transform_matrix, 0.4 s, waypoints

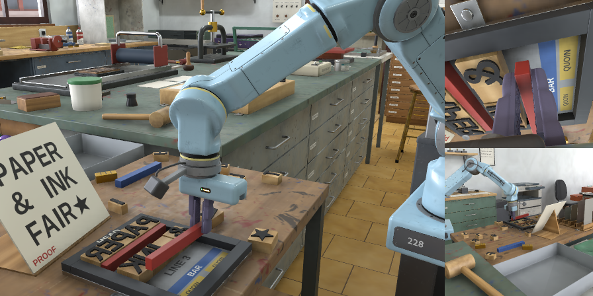R 570 -301 55, 7 1 -100, -18 98 -1, 11. Base. Camera 1044 132 388, -74 -60 -30, -63 78 0
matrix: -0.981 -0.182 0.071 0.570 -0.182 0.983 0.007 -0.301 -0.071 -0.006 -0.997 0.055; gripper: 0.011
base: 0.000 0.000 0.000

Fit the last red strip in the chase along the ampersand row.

matrix: -0.980 -0.182 0.078 0.571 -0.182 0.983 0.012 -0.300 -0.079 -0.002 -0.997 0.039; gripper: 0.007
